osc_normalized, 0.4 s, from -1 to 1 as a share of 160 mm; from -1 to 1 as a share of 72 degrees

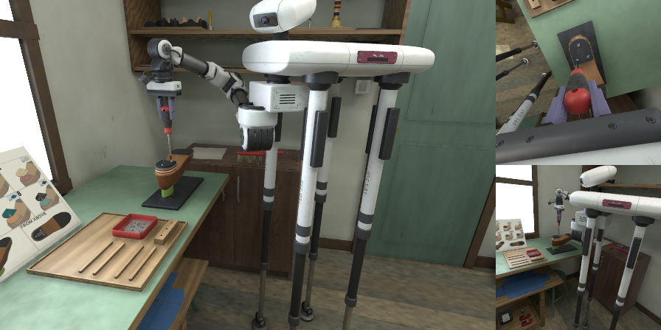R 528 -170 336, -2 -3 -100, 83 -56 0, 31. Base. Camera 567 874 521, -30 -89 -35, -95 31 2

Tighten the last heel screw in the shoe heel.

[0.008, 0.009, 0.001, 0.002, 0.004, 0.714, 0.59, 0.000, 0.000, 0.000]
